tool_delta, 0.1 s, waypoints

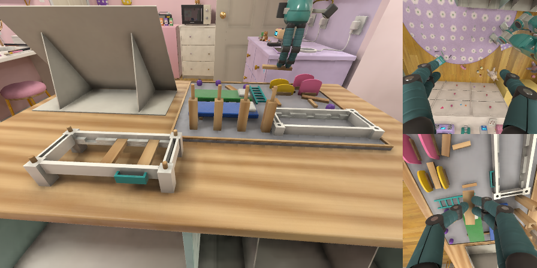R 233 117 526, 0 100 3, -21 3 -98, 5, tips 0 -11 146, 12 11 147, -12 11 147. L -409 -41 -232, 0 100 0, 100 0 -7, 112, tips 0 66 145, 12 -64 147, -12 -64 147. Base. Head -46 35. Camera 1056, 0 57 82, 100 0 0

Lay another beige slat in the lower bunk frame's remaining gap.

R485513493500500500495t500512494i500491496m500491496 L500500499500500500501t500500500i500499500m500499500 B500500500
